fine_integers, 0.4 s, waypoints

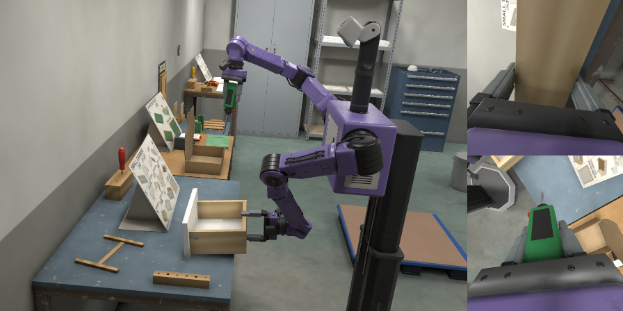R 500 -356 474, 4 7 -100, 93 -38 1, 46. L 405 4 66, 100 -1 -7, -7 0 -100, 90. Base. Camera 436 1530 878, 2 -94 -33, -100 -4 7
49970,-35601,47406,-25712,-17341,-1188,4617,40477,393,6553,-12583,12663,-11777,8978,0,0,0

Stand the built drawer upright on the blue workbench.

49789,-35669,47525,-25724,-17378,-1140,3608,40876,411,4753,-12033,12103,-12144,7941,2,0,-2
